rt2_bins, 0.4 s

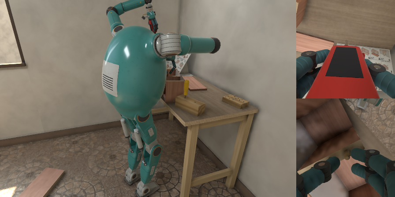R 279 13 952, 0 0 -100, -46 89 0, 14, tips 0 -16 145, 12 15 147, -12 15 146. L 421 352 1230, 31 3 -95, 21 97 10, 35, tips 0 26 144, 12 -26 146, -12 -26 146. Base. Camera -680 -908 1325, 58 70 -41, 77 -64 1

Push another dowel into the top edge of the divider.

0 127 129 130 128 129 177 225 128 128 128 128 128 128 128 128 128 128 128 128 128 128 128 215 128 128 128 128 128 128 128 128 128 128 128 128
